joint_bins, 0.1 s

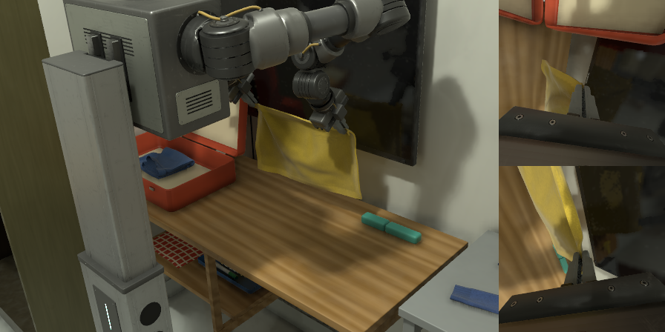R joints 96 19 -125 119 -62 -49 -82, 539 -169 1076, 62 1 -79, 79 0 62, 4. L joints 87 27 -112 120 -72 -52 92, 536 192 1076, 62 0 -79, 79 0 62, 3. Torso joints 940. Base. Camera -670 -1122 1727, 60 67 -44, 72 -69 -7

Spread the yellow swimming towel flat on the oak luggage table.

125 129 128 125 131 127 124 4 125 129 128 125 132 128 121 0 128 128 128 128
